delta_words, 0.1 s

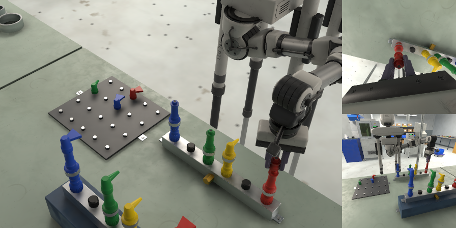R 257 782 674, 1 100 0, -97 1 24, 24. Base. Camera 966, 0 67 74, 100 0 0

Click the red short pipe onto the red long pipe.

R down 12 close 23 B500500500
